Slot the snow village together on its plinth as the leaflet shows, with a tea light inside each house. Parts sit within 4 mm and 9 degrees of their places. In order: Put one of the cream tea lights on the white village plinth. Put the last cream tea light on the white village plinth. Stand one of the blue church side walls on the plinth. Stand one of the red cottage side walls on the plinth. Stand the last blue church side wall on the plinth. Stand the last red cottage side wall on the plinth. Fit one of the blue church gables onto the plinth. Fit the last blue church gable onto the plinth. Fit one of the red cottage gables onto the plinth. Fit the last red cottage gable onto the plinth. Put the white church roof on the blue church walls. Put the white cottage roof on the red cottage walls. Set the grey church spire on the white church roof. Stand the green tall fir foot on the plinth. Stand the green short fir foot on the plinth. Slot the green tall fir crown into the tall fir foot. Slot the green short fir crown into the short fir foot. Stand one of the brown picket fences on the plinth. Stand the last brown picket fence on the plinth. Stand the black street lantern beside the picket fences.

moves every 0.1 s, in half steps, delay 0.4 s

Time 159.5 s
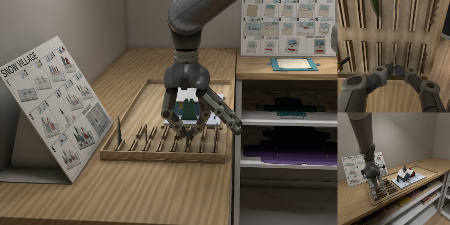C517 R510612573500600500599500487000t500489676i530622659m500509678r470623659e591488559

R501444506500488500500i500492505r500492505
R503426514498482499500i500492505r500492505e519462515
R505416525499474497500i500493504r500492505e519456522
R506416541502470497500i500492504r500492505
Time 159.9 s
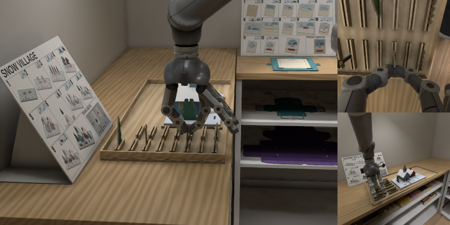C517 R510607573500600500600500490000t500490675i530612667m500509677r470613667e593485560

R508418556501470498500r500492504
R512428571499470497500i500494503r500495502
R512436581501470496500i500494503r500497501
R515450588502470497500r500496501
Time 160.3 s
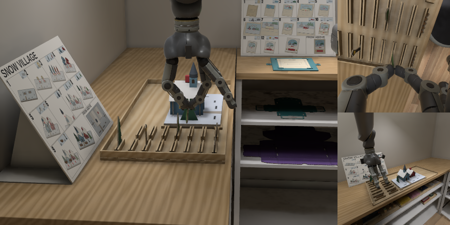C517 R511589579501600500600499508000t500490675i530603672m500509677r470603673e597475565

R515460592502470497500
R517466596502470497500
R514472599501470498500
R516480601501470498500
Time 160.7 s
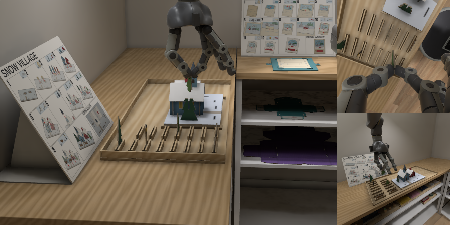C517 R514575596502600501595498531000t500490675i530596676m500509677r470597675e600465574

R518484602502470497500
R518488602502468497500
R518490602502468497500
R518494602503470499500
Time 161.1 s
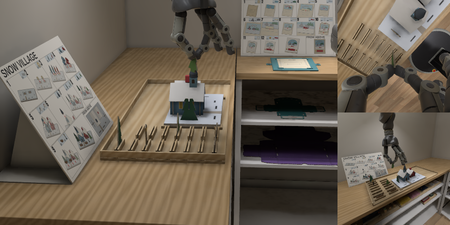C517 R517569617503600502585496553000t500490675i530595676m500509677r470594676e599458584

R518500602503470499500e480496533
R516506601504470498500
R516512601504470498500
R517520599503470499500
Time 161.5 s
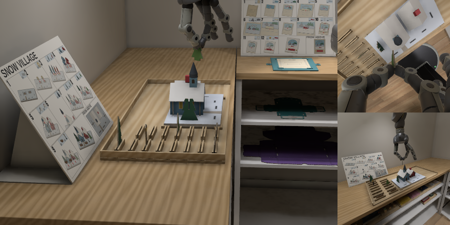C517 R522567640504600504570494572000t500490675i530595676m500509677r470594676e596455593

R518530597503470499500
R516544591503470499500
R512556581503470499500
R511572566504470501500
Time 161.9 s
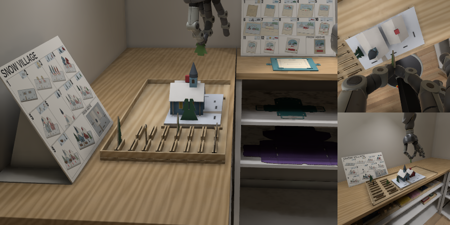C517 R525570662504600506551492586000t500490675i530595676m500509677r470594676e590455602

R509584550504470501500
R506588531504472501500
R503586514503476502500
R502576504502486501500
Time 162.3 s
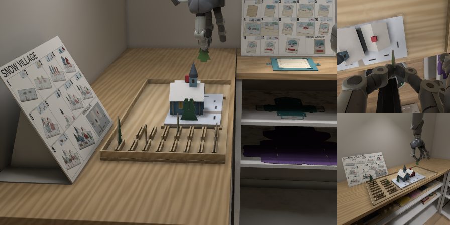C517 R528582680504600508529491595000t500490675i530595676m500509677r470594676e580459612

R500560500
R497544498501500503500
R499528497
R501512498
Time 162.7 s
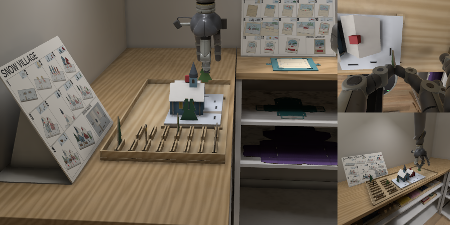C517 R530600685502599510512489599000t500490675i530595676m500509677r470594676e571467617

hold
R500500500
hold
R500502500
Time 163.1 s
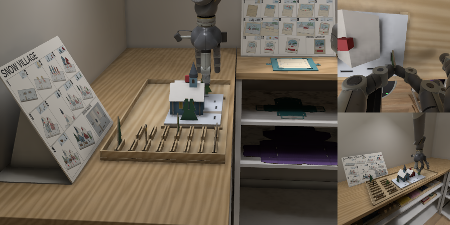C517 R529607685501599511512489599000t500490675i530595676m500509677r470594676e569470619

R501504498
R501506498498498499500
R501508498
R500508500
R500508500
R500508500
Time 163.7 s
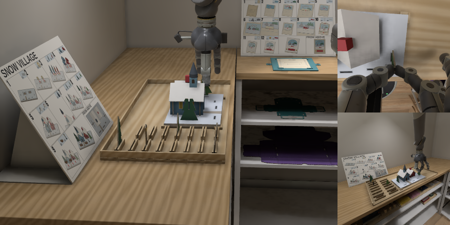C517 R529608684501599510512489599000t500490675i530595676m500509677r470594676e568470619

R500510500
R500510500
R500506500
hold
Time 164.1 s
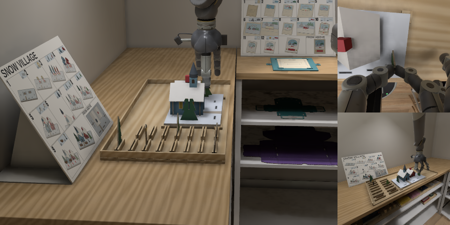C517 R529610684502599510512490599000t500490675i530595676m500509677r470594676e567471620

hold
Rt500514494m500477489
R500502500t500499500m500499500
Rt500498500m500501500
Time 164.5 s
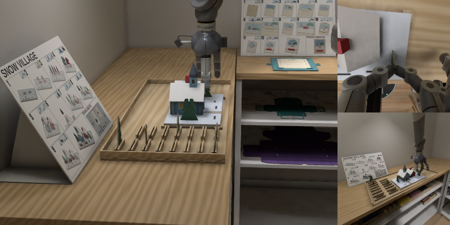C517 R529611684502599510512490599000t500490675i530595676m500509677r470594676e567472620

Rt500497500m500502500
Rt500497500m500503500
Rt500495500i500508496m500505500r500509496
Rt500494501i500517491m500505500r500519490
Ri500520488r500518490
Ri500519487r500516489
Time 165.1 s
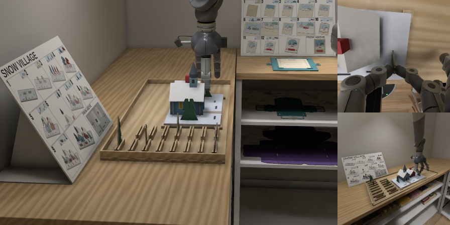C517 R529611684502599510512490599002t500487675i530595676m500512678r470594676e567472620

Ri500513490r500513491
Ri500509492r500510493
Ri500505495r500506495
Ri500503497r500502498
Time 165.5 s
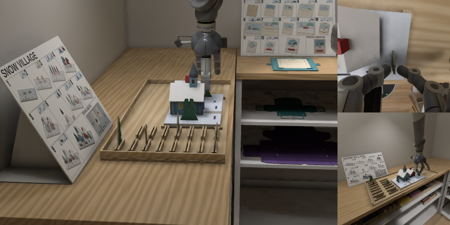C517 R529611684502599510512490599012t500482676i530615665m500517678r470613666e567472620

Rr500502498
R500498500
Ri500501500
hold
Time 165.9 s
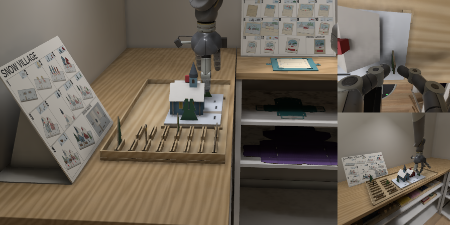C517 R529611684502599510512490599013t500481676i530623657m500517678r470623658e567472620

hold
R500490500
R500476500
R501458498499504502500
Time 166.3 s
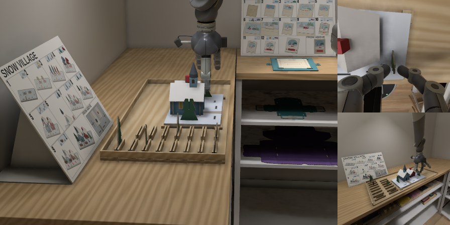C517 R529611684502599510512490599013t500481676i530625656m500517678r470624657e567472620

R499446494499510502500
R489434480498518499500
R477428463498526499500
R465434442498532499500
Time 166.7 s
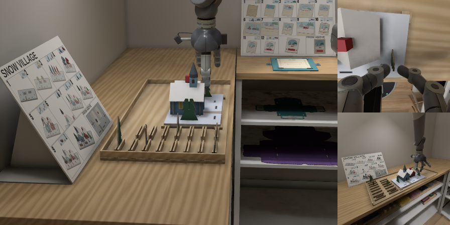C517 R529606684501600510513490599013t500481676i530625657m500517678r470624657e569469619

R456446426498534499500
R450460417497534501500
R448472413497536501500
R447480411497536501500
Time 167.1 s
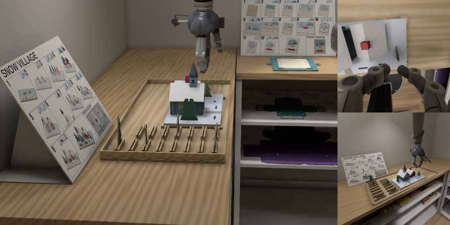C517 R525591677502600508531491595013t500481676i530625657m500517678r470624657e576463611

R446486410497534501500
R446490410497534501500e494524459
R447494411497534501500e493526461
R446496410496534502500e494526467
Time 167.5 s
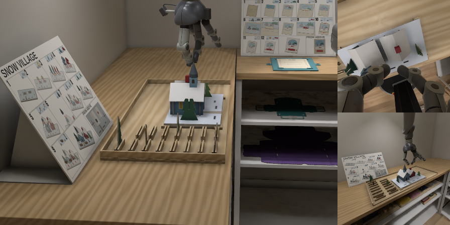C517 R514584658504600506556493583013t500481676i530625657m500517678r470624657e578465601

R447498408496534502500e493526471
R447500411499534502500
R447500411498534503500
R447504408498534503500
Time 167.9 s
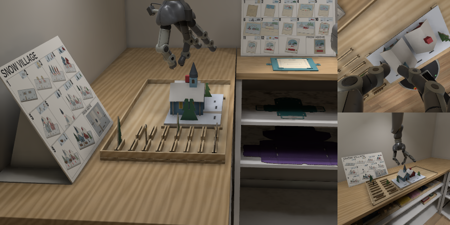C517 R502582638504600504575495565013t500481676i530625657m500517678r470624657e577470592

R448506409498534503500
R447508411498534503500
R447508411498534503500
R447512411498534503500
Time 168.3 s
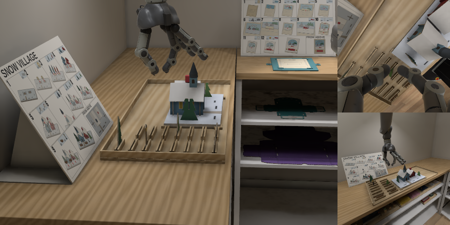C517 R490582618503600502590496543013t500481676i530625657m500517678r470624657e575477586

R448518413498534503500
R452526418498532503500
R458532427499530502500
R466536443499526502500
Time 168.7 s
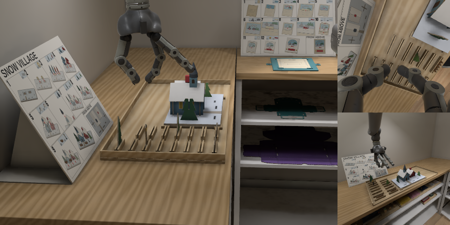C517 R478584598502600501598498518013t500481676i530625657m500517678r470624657e570486582

R477540463499520504500
R488534482499512504500
R497524493499506502500
R500512500
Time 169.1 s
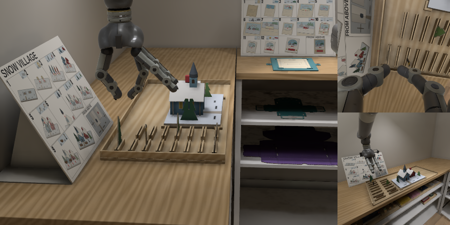C517 R469591582502600500600499495013t500481676i530625657m500517678r470624657e564499581

R499504502
R499498502499500502500
hold
hold
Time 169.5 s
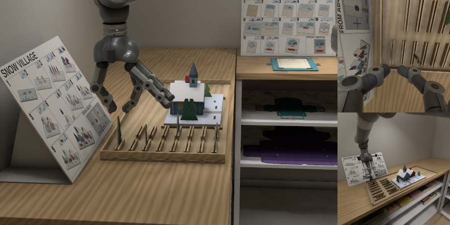C517 R467597579500600500599500489013t500481676i530625657m500517678r470624657e563503580

R499508502t500501500m500499500
R495516504500502500500t500504499i500499501m500494498r500499501
R495526504t500502500i500499500m500498500r500501500
R499530502t500504499i500499501m500494498r500499501
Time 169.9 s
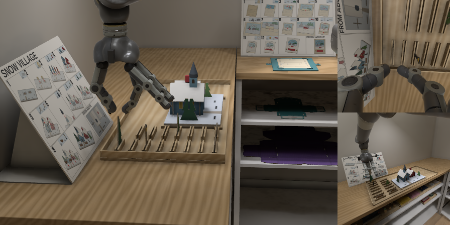C517 R467597579500600500599500489013t500481676i530625657m500517678r470624657e563503580

R500526500t500499500i500501499m500501501r500500499
R500518500t500499500i500504496
Ri500503497r500503497
Rr500503497
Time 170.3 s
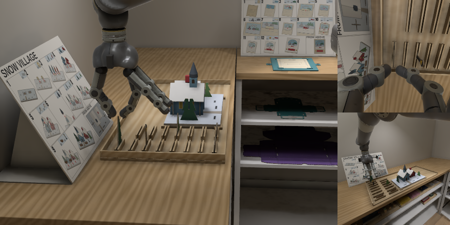C517 R467602580500600500599500488007t500484676i530622660m500514677r470625657e562506581

Ri500503497r500503497
R500500500r500503497
Rt500504500i500502498m500496500r500505496
Rm500495500
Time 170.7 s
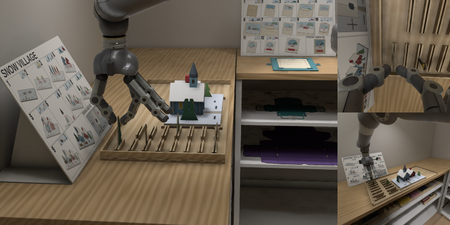C517 R467604580500600500599500488008t500483676i530622659m500514678r470620661e562507580

Rt500504500m500495500
Rt500504500i500503497m500495500
Rt500501500m500499499
Rt500510496i500502499m500483492r500500499
Rt500520489i500498501m500468481r500496503
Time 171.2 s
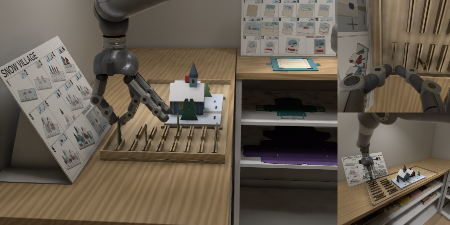C517 R467604580500600500599500488002t500486676i530621660m500511678r470622659e562508580

Rt500528484i500494505m500459472r500493506
R500498500i500492506m500460473r500493505
R500488500i500492506r500495504
R502474501i500492506r500495503
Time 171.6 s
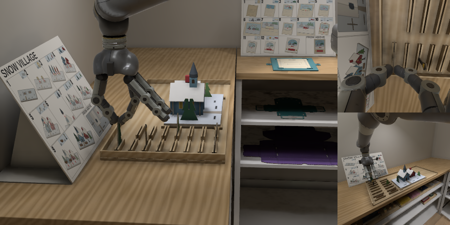C517 R467604580500600500599500488000t500488675i530621660m500508677r470619662e562508580

R509458508i500492505r500493504
R518448520501500498500i500492505r500495503
R537448538501500496500i500495503r500493504
R555452554499500494500i500495503r500493504
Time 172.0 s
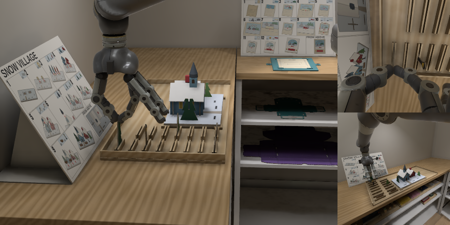C517 R467602580500600500599500488000t500489675i530612667m500508677r470611668e562506580

R567458565499500494500
R572462571499500494500
R573466574500500493500i500498501r500497501
R575470575
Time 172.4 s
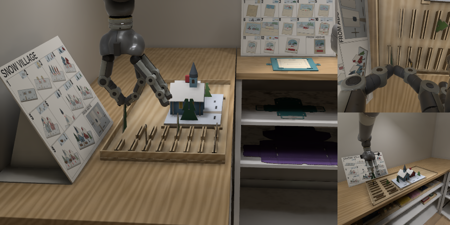C517 R474591588502600500599498488000t500489675i530604672m500508677r470603673e568494580

R576474574502500494500i500498501r500497501
R576476576500500493500r500496501
R573480574500500493500
R567488568500500493500
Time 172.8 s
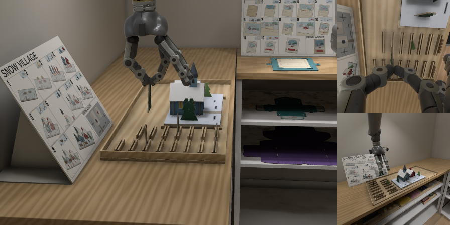C517 R490583603504600499599495488000t500489674i530601674m500508677r470598675e577479580

R557500556
R543514544501500496500
R525520527
R509520511
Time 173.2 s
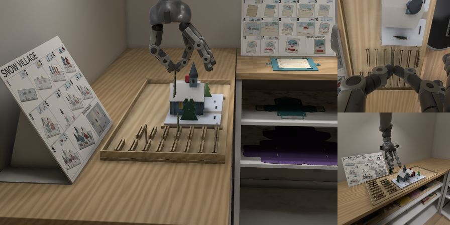C517 R507579619508600498599492488000t500489674i530600675m500508677r470594676e584469584

R501512503
R500504500501500498500
hold
hold
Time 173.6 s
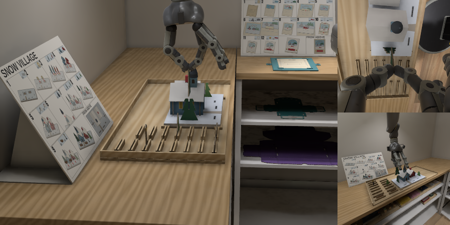C517 R513583625510599498599490488000t500489674i530600675m500508677r470594676e584468585

R500504500501500503500
R502508501
R502510501501500503500
R500514500
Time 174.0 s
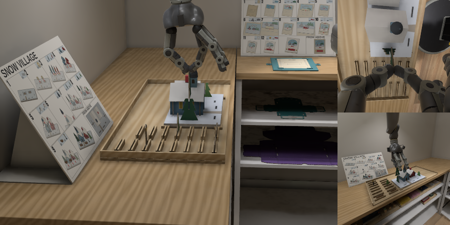C517 R513583625511599499599489488000t500489674i530600675m500508677r470594676e583469585

R500522500
R500528500
R500530500
R500528500
